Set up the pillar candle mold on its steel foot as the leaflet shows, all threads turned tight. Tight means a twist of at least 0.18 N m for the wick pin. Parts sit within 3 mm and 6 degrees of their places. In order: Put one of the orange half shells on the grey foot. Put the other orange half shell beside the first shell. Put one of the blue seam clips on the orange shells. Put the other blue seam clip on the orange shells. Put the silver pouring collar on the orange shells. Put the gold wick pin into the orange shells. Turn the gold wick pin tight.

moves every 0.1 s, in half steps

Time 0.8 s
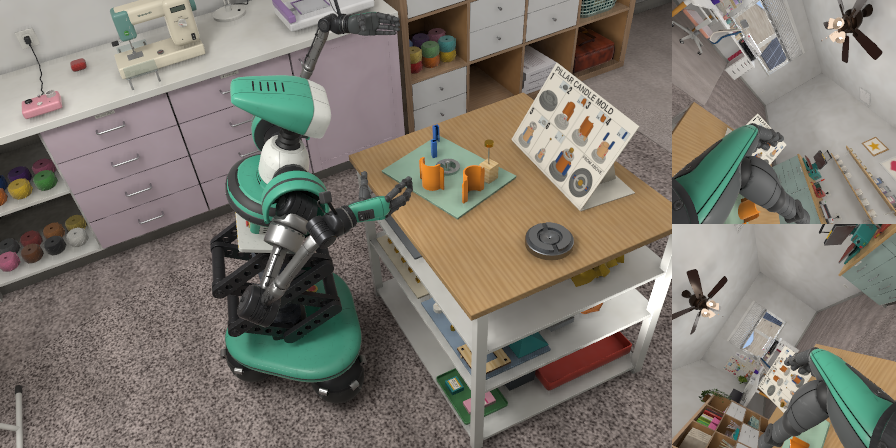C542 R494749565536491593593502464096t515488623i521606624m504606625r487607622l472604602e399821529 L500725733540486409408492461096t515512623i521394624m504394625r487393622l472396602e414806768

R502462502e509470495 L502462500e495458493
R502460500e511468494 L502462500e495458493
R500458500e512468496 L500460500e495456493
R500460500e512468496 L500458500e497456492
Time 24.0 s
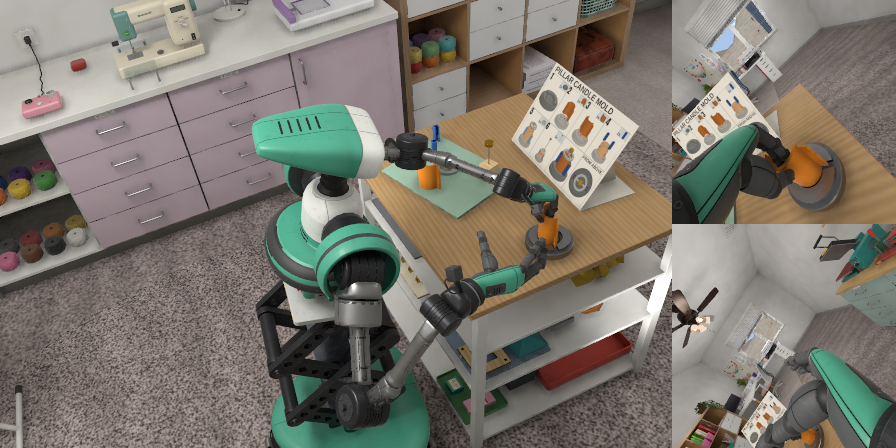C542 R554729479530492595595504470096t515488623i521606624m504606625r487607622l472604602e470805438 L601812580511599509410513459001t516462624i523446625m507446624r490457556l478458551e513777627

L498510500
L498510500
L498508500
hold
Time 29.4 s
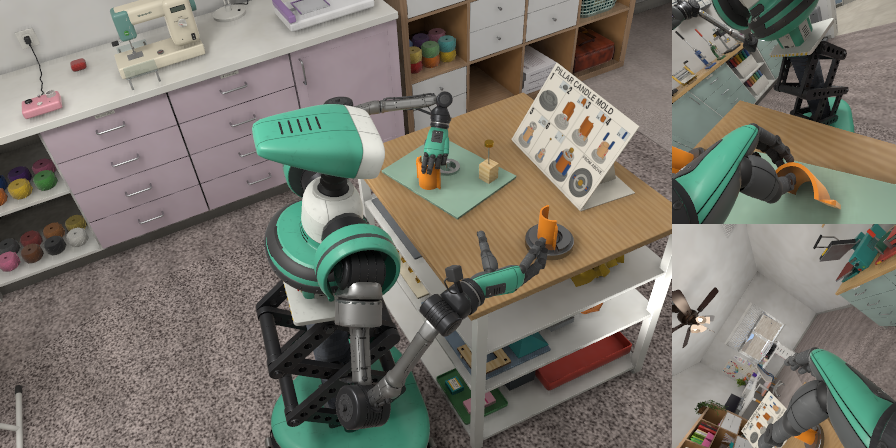C542 R554729479530492595595504470096t515488623i521606624m504606625r487607622l472604602e470805438 L527817656483599503519500598008t515467624i524442625m506446626r490460566l479461560e462769673

Lt500496500i500505500m500500499
Lt500496500i500505500
L500498500t500496500i499505500
L500490500t500499500i499501500
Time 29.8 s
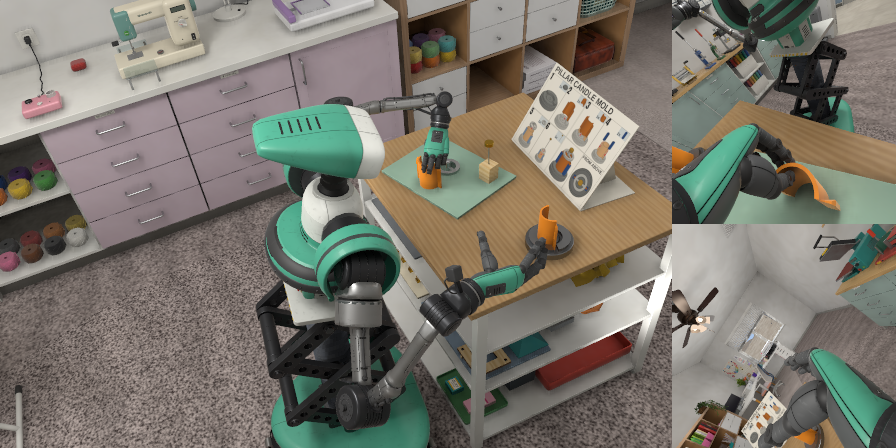C542 R554729479530492595595504470096t515488623i521606624m504606625r487607622l472604602e470805438 L527817656483599503519500598002t515464624i524447626m506446625r490460566l479461560e462769673

L500482500t501492497i499503498m499505498r500500499l500500499
L500474500t502484494i498506497m499509496r500500497l500500497
L500468500t503478491i498509496m499511495
L500468500r500500497
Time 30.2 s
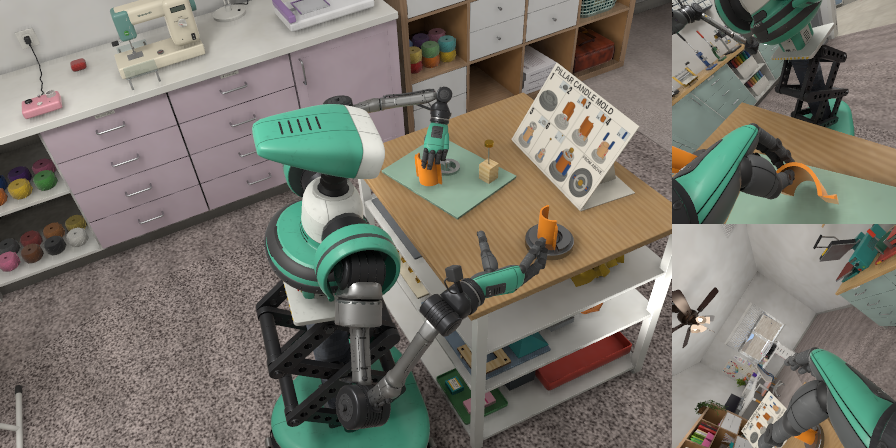C542 R554729479530492595595504470096t515488623i521606624m504606625r487607622l472604602e470805438 L527812656483599503519500598000t515462624i524447625m506448624r490460564l479461557e462768673

L500472498t502480492i497511496r500500497l501499498
L498484498i497511495l501499498
L500494500r500500497l501499498
Lr500500497l500500498
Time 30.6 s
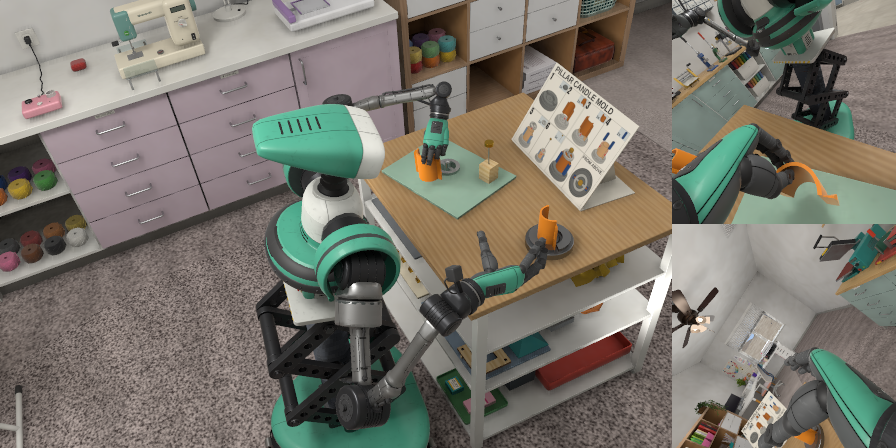C542 R554729479530492595595504470096t515488623i521606624m504606625r487607622l472604602e470805438 L527809656483599503519500598000t515462624i523448625m506449624r490460561l479460555e462767673

hold
L500498500500498500500i498510496r500499497l500500498
L504492497500486500500
L511484494500472500500
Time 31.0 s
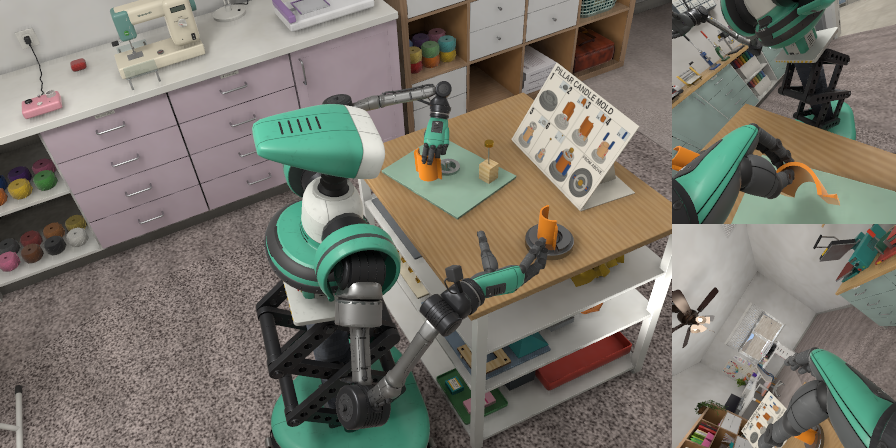C542 R554729479530492595595504470096t515488623i521606624m504606625r487607622l472604602e470805438 L527808656483599502514500599000t515462624i524448625m506448624r490459558l479459553e461767673

L527472488500458500500t501480492r499499499l500499499
L545462479500448500500e498488500
L566454468500446498500e516486498
L579450460498448498500r500499499l500499499e529490494
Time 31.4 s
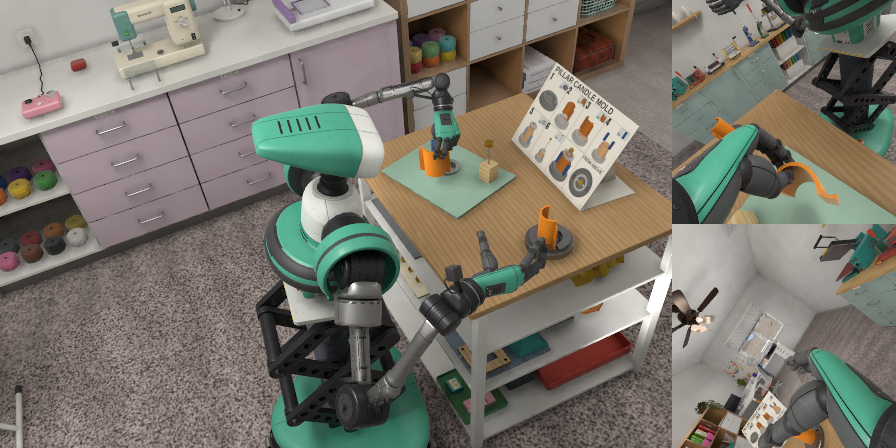C542 R553729479530492595595504470096t515488623i521606624m504606625r487607622l472604602e470805438 L537800651484599496479501598000t515461624i524448625m506448624r490459557l478459552e462765673

L584452455498452500500
L586452453500456500500
L586454453500458498500
L588456453500460498500
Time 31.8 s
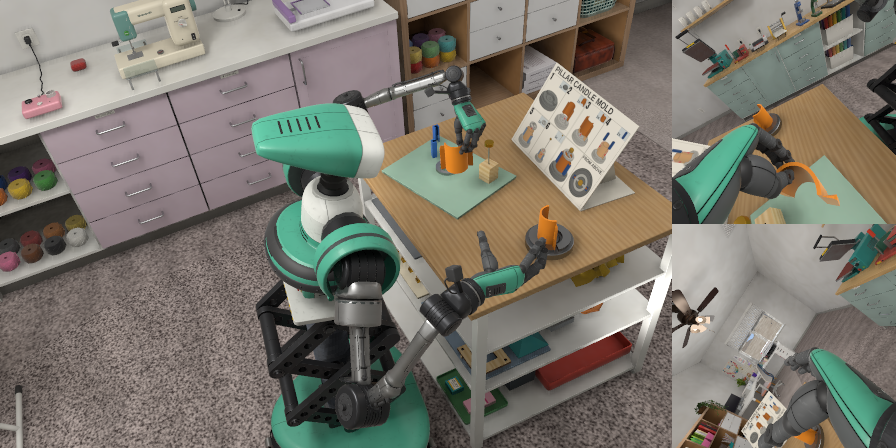C542 R554729479530492595595504470096t515488623i521606624m504606625r487607622l472604602e469805438 L556790641485598489447502585000t515461624i524448625m506448624r490458556l478458551e472763670

L588458451500462498500
L587460449500464498500e557480473
L589464448500464498500e558476469
L589466448500462500500e559476463
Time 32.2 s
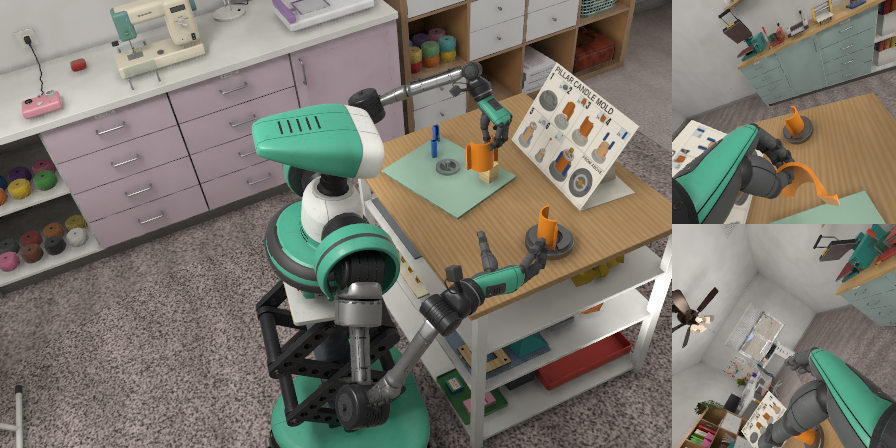C542 R554729479530492595595504470096t515488623i521606624m504606625r487607622l472604602e470805438 L575782631489598484426502567000t515461624i524448625m506448624r490458556l478458551e485760664

L589468446500462500500e558476457
L589472444500462498500
L589476442500460498500
L588480441502458498500
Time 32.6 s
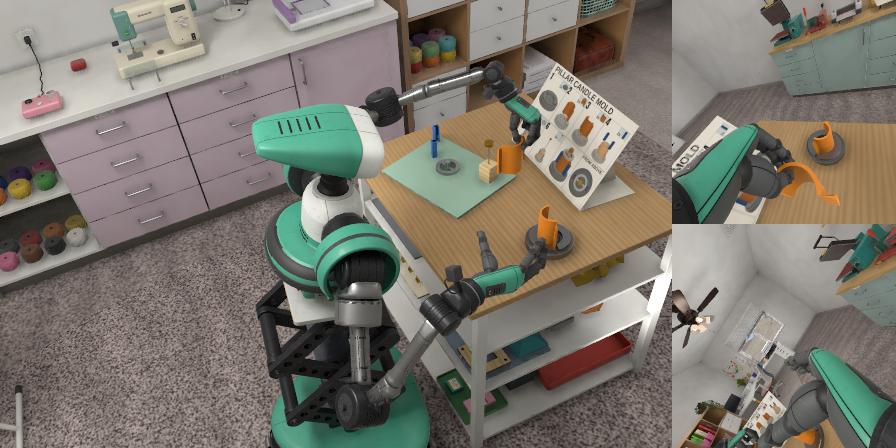C542 R554729479530492595595504470096t515488623i521606624m504606625r487607622l472604602e470805438 L594776619493598480410502543000t515461624i524448625m506448624r490458556l478458551e499754654

L588488439502456500500
L588496437500454500500
L583510433500450498500
L575526432500444500500e539482420
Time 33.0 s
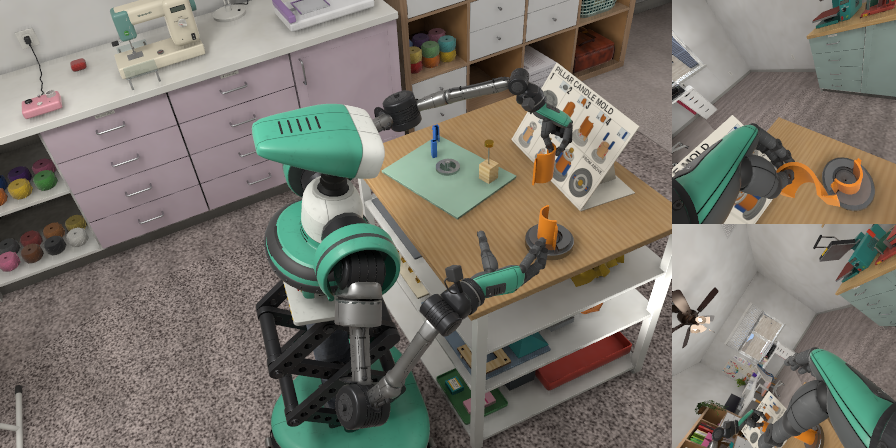C542 R554729479530492595595504470096t515488623i521606624m504606625r487607622l472604602e470805438 L614775605499598478401501510000t515461624i524448625m506448624r490458556l478458551e511750637

L557546435500442500500
L536564442502442500500
L511586454500444500500
L491596467500450500500
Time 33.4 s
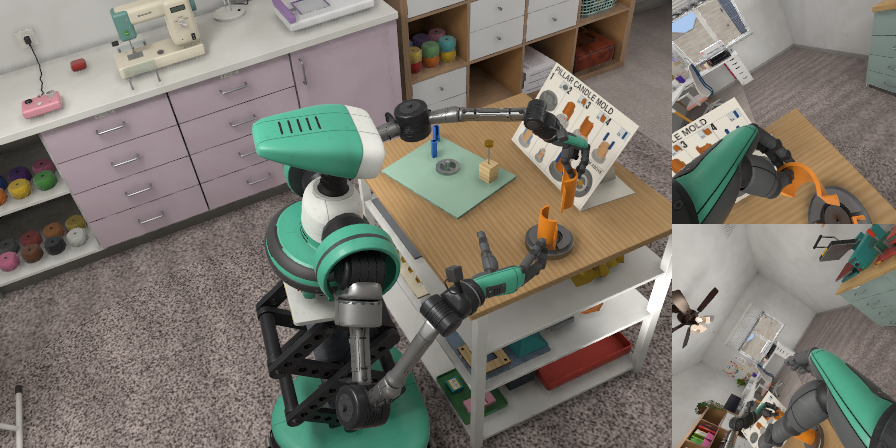C542 R554729479530492595595504470096t515488623i521606624m504606625r487607622l472604602e470805438 L622789593506597478405499468000t515461624i524448625m506448624r490458556l478458551e516751625

L475592479500460500500
L470578486500468500500
L473562492500478500500e497514510
L477544495500486502500
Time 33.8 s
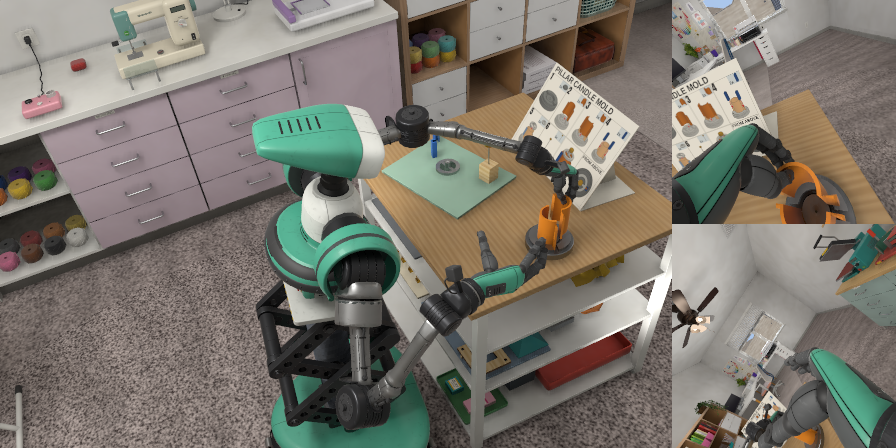C542 R554729479530492595595504470096t515488623i521606624m504606625r487607622l472604602e470805438 L617806589511597481416499446000t515461624i524448625m506448624r490458556l478458551e516756628

L488522500500492502500
hold
hold
hold
L498498500
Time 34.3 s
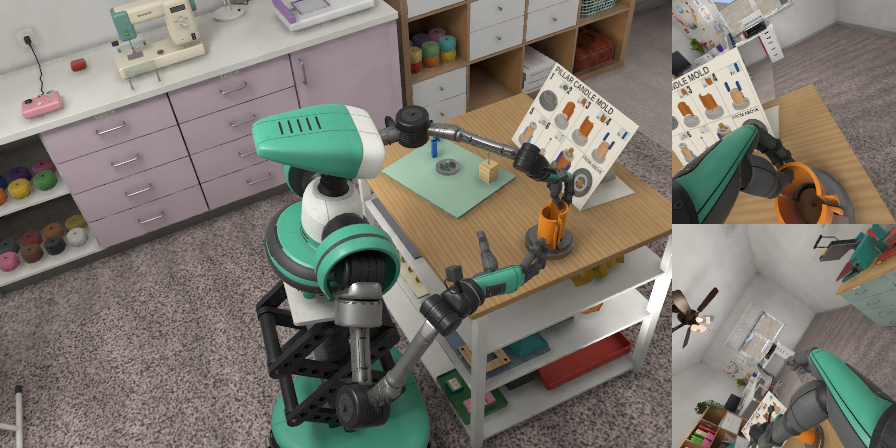C542 R554729479530492595595504470096t515488623i521606624m504606625r487607622l472604602e470805438 L615809589511598481418498443000t515461624i524448625m506448624r490458556l478458551e516757628

hold
L496502499
L493504497498500498500
L492506497
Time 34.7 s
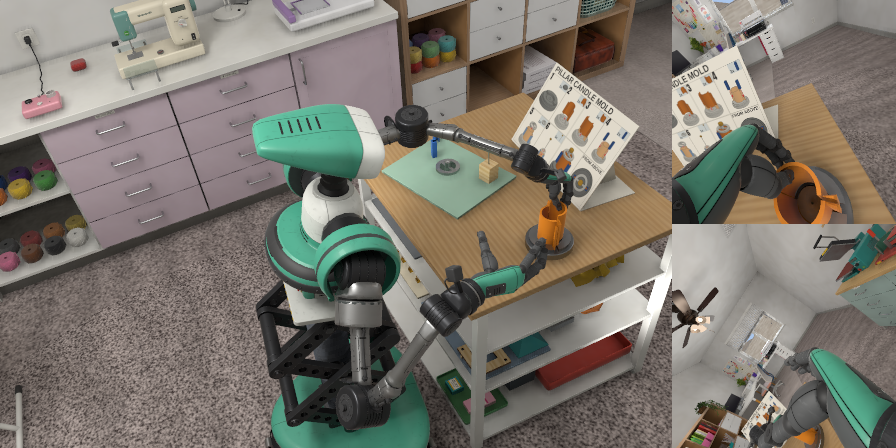C542 R554729479530492595595504470096t515488623i521606624m504606625r487607622l472604602e470805438 L614810589512597480418498443000t515461624i524448625m506448624r490458556l478458551e515757629

L493508497
L496510499
L498510500
L500510500
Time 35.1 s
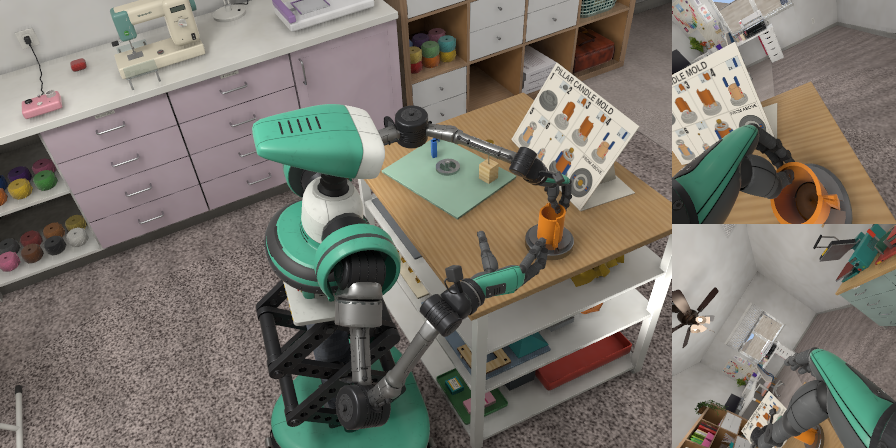C542 R554729479530492595595504470096t515488623i521606624m504606625r487607622l472604602e470805438 L614812588512597480418499443000t515461624i524448625m506448624r490458556l478458551e515758630

L500510500
L500510500
L500508500t500481492r500499500
L500504500
